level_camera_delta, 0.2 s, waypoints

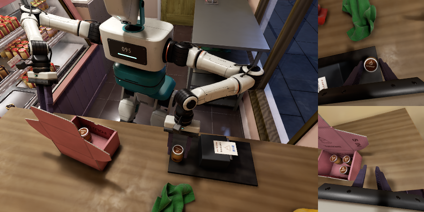R -482 621 554, -1 84 -54, -89 24 38, 32. L 85 707 401, -5 97 -23, -97 0 23, 58. Base. Camera 767, 1 73 69, 100 -1 0

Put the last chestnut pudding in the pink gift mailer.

L500500500500500500479 B500500500
